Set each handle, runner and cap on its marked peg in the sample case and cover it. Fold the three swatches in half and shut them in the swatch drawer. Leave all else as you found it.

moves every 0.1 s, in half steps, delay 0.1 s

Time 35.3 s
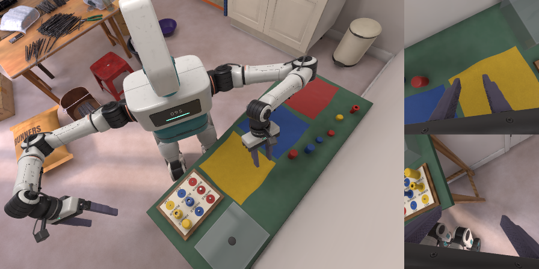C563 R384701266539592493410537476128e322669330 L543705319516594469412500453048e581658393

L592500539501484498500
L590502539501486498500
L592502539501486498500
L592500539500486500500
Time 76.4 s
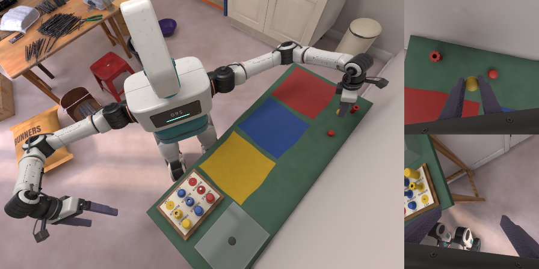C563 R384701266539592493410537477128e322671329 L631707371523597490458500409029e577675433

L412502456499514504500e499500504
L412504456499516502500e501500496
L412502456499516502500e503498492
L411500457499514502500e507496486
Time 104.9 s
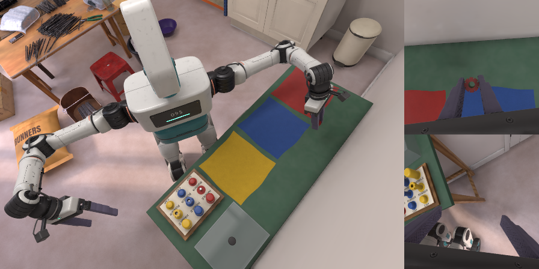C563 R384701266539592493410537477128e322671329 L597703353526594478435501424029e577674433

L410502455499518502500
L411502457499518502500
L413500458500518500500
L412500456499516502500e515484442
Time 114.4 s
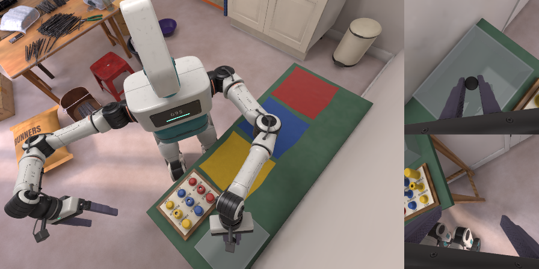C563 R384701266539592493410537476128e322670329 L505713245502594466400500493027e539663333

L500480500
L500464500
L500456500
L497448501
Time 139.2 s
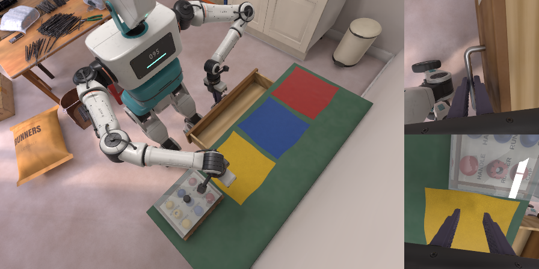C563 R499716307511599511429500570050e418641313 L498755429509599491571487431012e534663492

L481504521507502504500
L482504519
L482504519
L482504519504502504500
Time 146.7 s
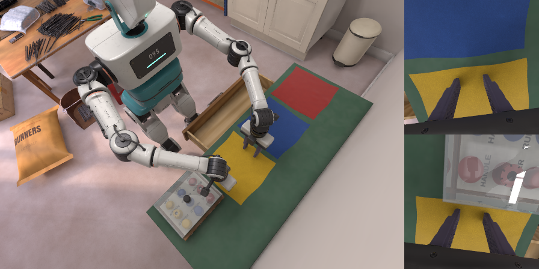C563 R499730305507599508429500570050e422648316 L533730339493599492571500429050e522655417

hold
R500500500
hold
R500504500 L500502500
R500506500 L500504500
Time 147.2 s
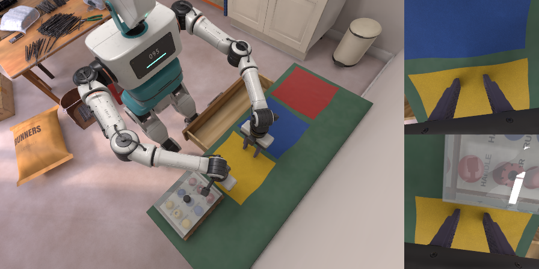C563 R499730305507599508429500570050e422648316 L533730339493599492571500429050e522655417

R501508501 L499506499
R501508501
R501508501500500500500 L499508499
hold
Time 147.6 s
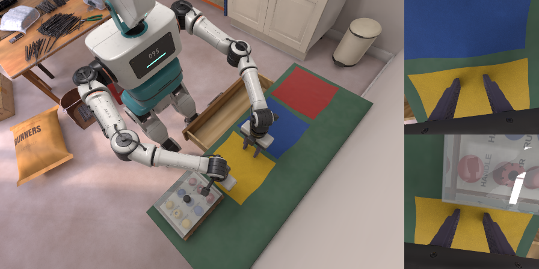C563 R499730305507599507429500570050e423648316 L533730339493599492571500429050e522655417

hold
L500506500
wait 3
R501508501500500500497 L499506499500500500497
hold
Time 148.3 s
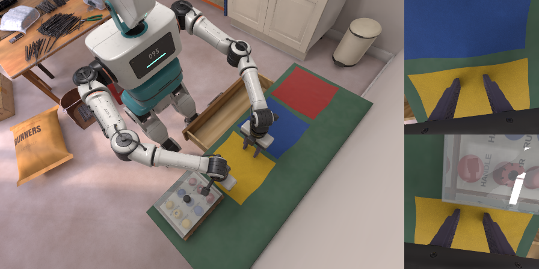C563 R499730305507599507429500570050e423648316 L533730339493599492571500429050e522655417

L499508499
hold
R501508501501500499497 L501506499500498500497
hold
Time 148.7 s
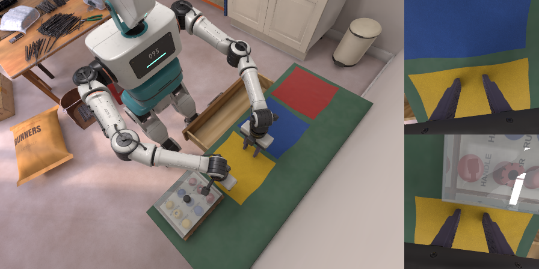C563 R499730305507599507429500570045e423648316 L532730339493599493571500430045e521655416

R500508500500500500497 L501508499500500500497
hold
R500508500500500500497 L501508499500500500497
R500510500
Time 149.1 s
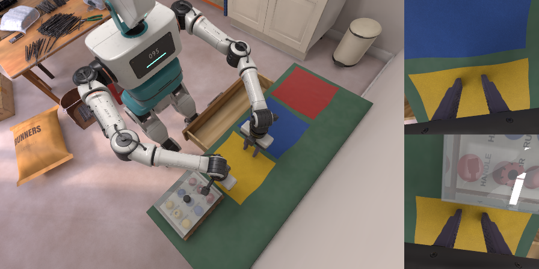C563 R499730305507599507429500570040e423648316 L532730339493600493571500430040e521655416

R500510500501500499497 L501508499499500501497
R500508500
R501508499501500501497 L500508500500500500497
R501510499
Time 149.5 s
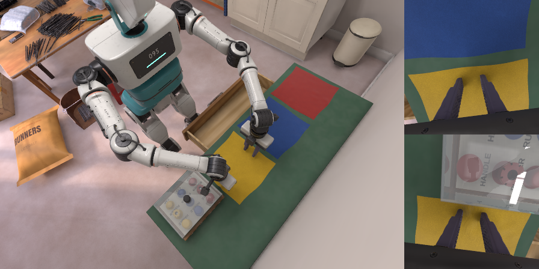C563 R499730305507599508429500570035e423648316 L532730339493599493571500430035e521655416

R500510500500500500497 L501508499500500500497
hold
R499508501500500500497 L501508499500500500497
hold
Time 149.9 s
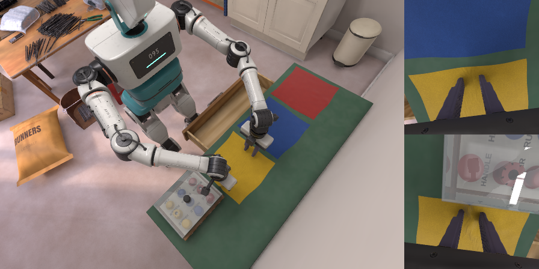C563 R499730305508599507429500570030e423648316 L532730339493599493571500429031e521655416

R500510500501500501497 L501506501500500500497
hold
R500510500501500499497 L501508499500500500497
R500508500
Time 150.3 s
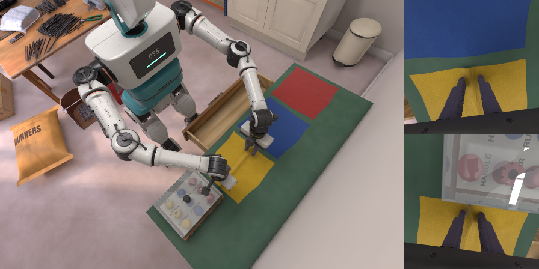C563 R499730305508599507429500570025e423648316 L532730339493600493571500429026e521655416

R500510500500500500497 L503508500500500500497
hold
R500510500501500501497 L501506501500500500497
hold
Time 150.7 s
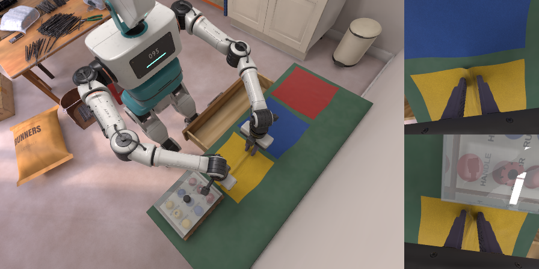C563 R499730305507599507429500570021e423648316 L532730339493600493571500429021e521655416

R500508500500500500497 L503508500500500500497
hold
R500510500500500500497 L503508500500498500497
hold
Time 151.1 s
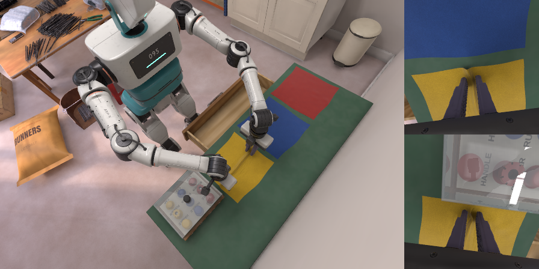C563 R499730305508599507429500570017e423648316 L532730339493600493571500429016e521655416

R499510499500500500497 L501508499500500500497
hold
R499508499501500501497 L503508500500500500497
hold
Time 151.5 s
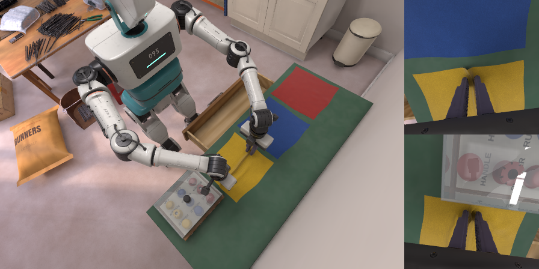C563 R499730305507599507429500570012e423648316 L532730339493600493571500430011e521655416

R500510497500500500497 L501508501500500500497
hold
R499510499500500500497 L503508500501500501497
hold
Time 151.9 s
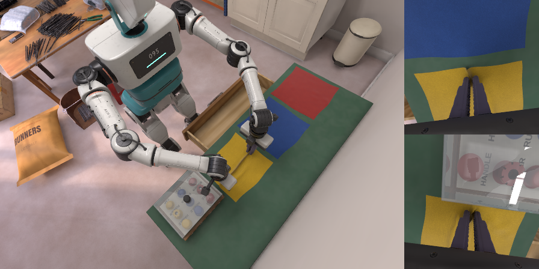C563 R499730305508599507429500570005e423648316 L532730339493599493571500430002e521655416

R499510499500500500497 L501508499500500500500
hold
R499508499
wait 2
R499510499501502501507 L501506501
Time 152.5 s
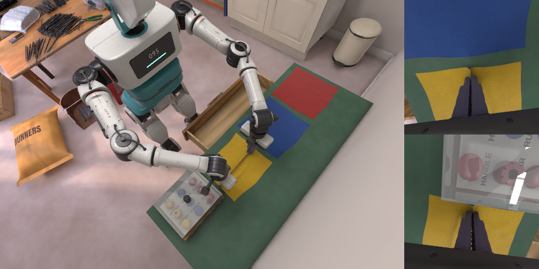C563 R499730305508599507429501570003e422648316 L532730339493599493571500429002e521655416

hold
hold
hold
L501508499
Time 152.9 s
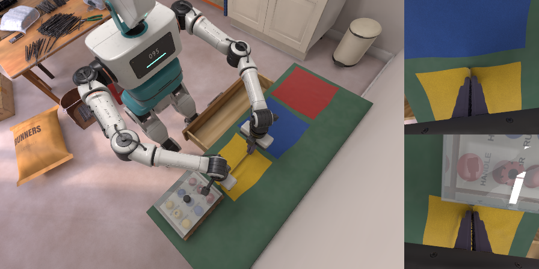C563 R499730305508599508429500571003e423648316 L532730339493599493571500429002e521655416

R499508499
hold
R499510499
hold
L501506501
hold
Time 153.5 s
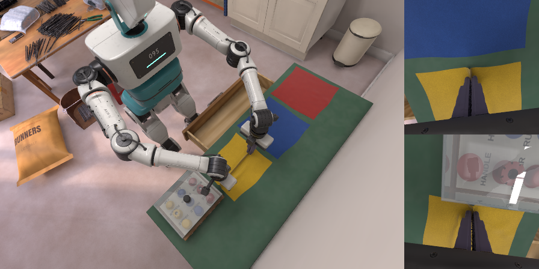C563 R499730305508599507429500571003e423648316 L532730339493599493571500429002e521655416

hold
hold
R499504499500500500504 L503500500500500500497
R499496499500498500500 L503492500
R499484499 L501480499
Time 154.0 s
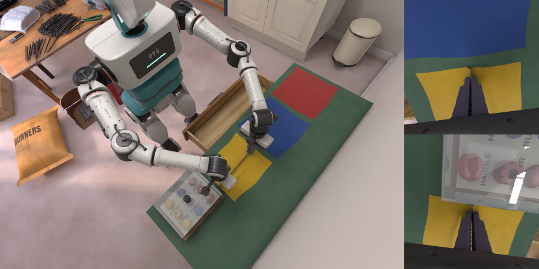C563 R499730305508599508429500571003e423648316 L532730339493599493571500429002e521655417

R499470499 L500470500499498501504
R500464500500500500504 L501466501
R500462500 L501464501501500501500
R499462499 L500462500
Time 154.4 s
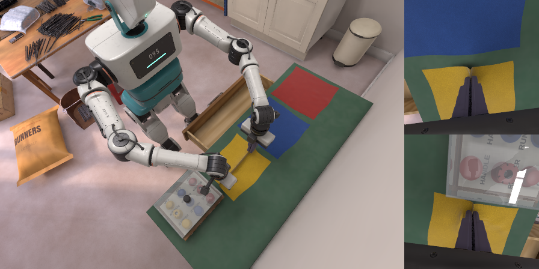C563 R500724305508599508428500570002e421644315 L533723339492599492571500430002e523652417

R499462499 L500462500
R500462500 L501462501
R500462500 L501462501
R499462499 L500462500
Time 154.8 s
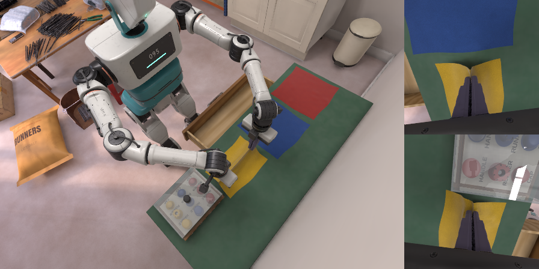C563 R499716305508599508429500570002e421641315 L533716339492599492571500430002e523648417

R499462499 L500462500
R500462500 L499462501
R499464501 L501462501
R500466500 L501468501
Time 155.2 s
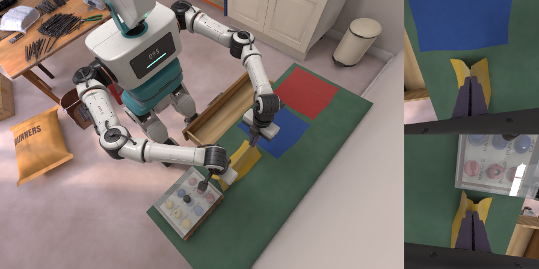C563 R499706305508599508429500570002e420636314 L533706339492599492571500430002e524643417

R500474500 L501474499
R500480500 L500480500
R499486499 L500486500
hold
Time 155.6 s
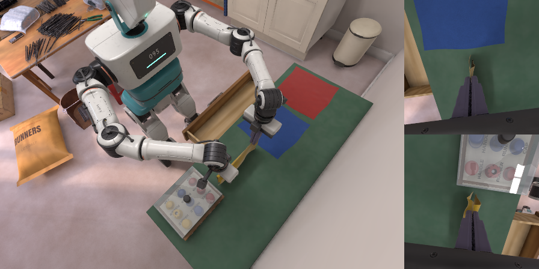C563 R499701305508599508429500570002e420634315 L533701339492599492571500430002e524641417

L500498500
R500500500
R500500500
hold
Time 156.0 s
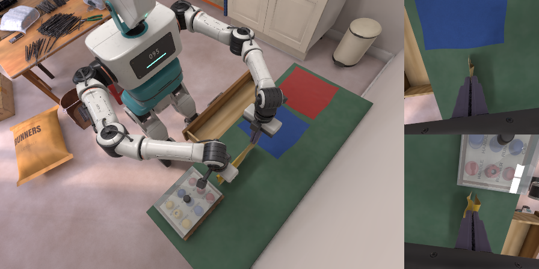C563 R499700305508599508429500570002e420633315 L533700339492599492571500430002e523640417

hold
hold
hold
hold
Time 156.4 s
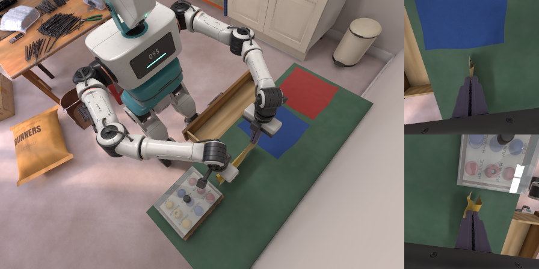C563 R499700305508599508429500570002e420633315 L533700339492599492571500430002e523640417

hold
hold
hold
hold
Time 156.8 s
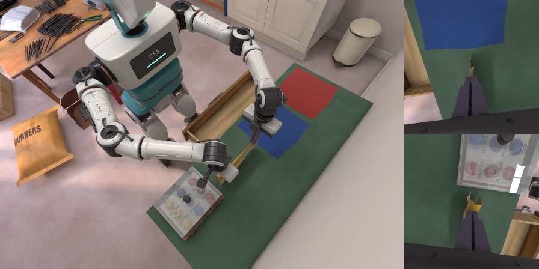C563 R499700305508599508429500570002e420633315 L533700339492599492571500430002e523640417

hold
hold
R498498507499502501500 L498498507
R495496515 L495498515500500497500
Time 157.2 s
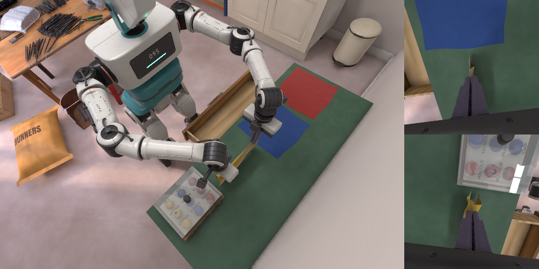C563 R499700305508599508429500570002e420633315 L533700339492599492571500430002e524640418

R494492522 L494494525
R492490529 L492492532
R490490536 L492492538
R490492539 L490492542
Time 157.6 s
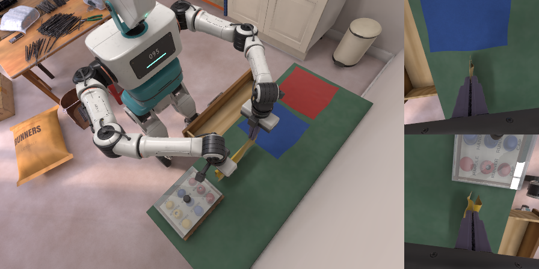C563 R498698311507599507429500571002e417632313 L531698345494599492571499430002e530641425

R490494542 L490492542
R490494542 L490494542
R490496542500500500500 L491496544
R491496544499500499500 L491498544500500500500
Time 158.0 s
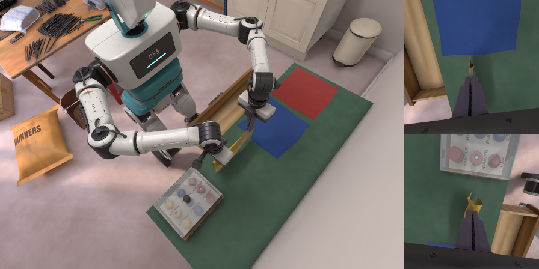C563 R496697319507599507429500571002e416631312 L529697353493599492571499430002e534641432

R493498542 L491498544499500499500
R493500542 L491500544
R491502544499498499500 L494502544500500500500
R491502544 L494502544500500500500
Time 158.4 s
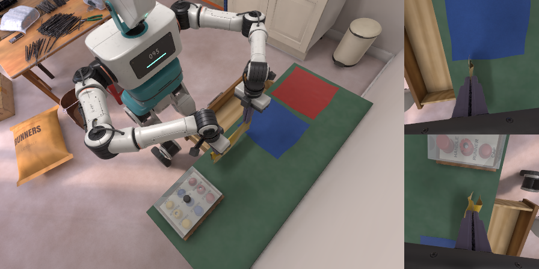C563 R494697330508599506429502570002e414629312 L527697364495599491571497430002e538642445

R493502542499500499500 L491500544499500499500
R493502542e504488504 L491502544
R493500542499500499500 L494502544
R494500544 L494502544500500500500
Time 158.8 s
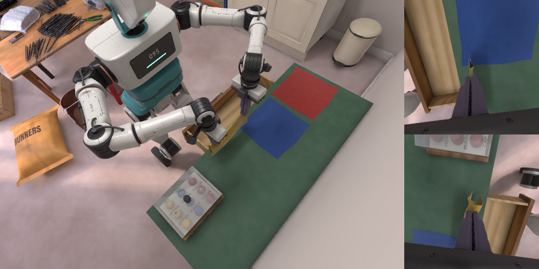C563 R492697340510599504429504570002e415627312 L525697373496599489571496430002e541643454

R491502544499500499500 L491500544499500499500
R491502544 L491500544
R493502542499500499500 L494502544499500499500
R493502542 L494504544
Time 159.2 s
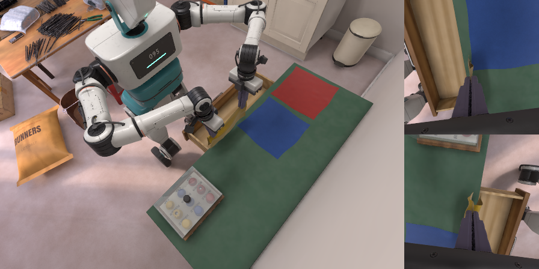C563 R491698350511599503429506570002e416626314 L524697383497599488571494430002e542644465

R494510541 L494510541
R495520535497500500500 L495520535501500499500
R496532523 L496532523
R497538511 L498540513
